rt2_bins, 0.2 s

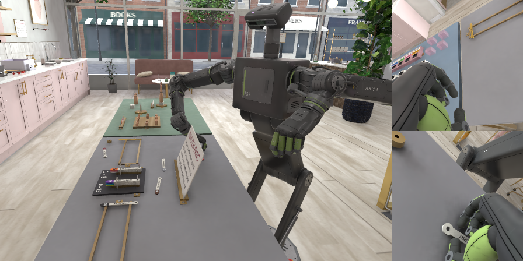R 201 -269 -4, 1 0 -100, -93 37 -1, 8, tips 18 30 106, 18 63 107, 6 43 74, -10 40 66, -21 39 59. L 429 371 266, 1 0 -100, -98 19 -1, 8, tips 17 -30 107, 18 -64 108, 7 -43 74, -10 -40 66, -22 -39 60. Base. Camera 1038 720 561, -61 -73 -32, -77 64 2

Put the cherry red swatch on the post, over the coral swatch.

0 128 128 127 128 128 128 233 128 128 128 128 128 128 128 128 128 128 128 128 128 128 128 128 128 128 128 128 128 233 128 128 128 128 128 128 128 128 128 128 128 128 128 128 128 128 128 128
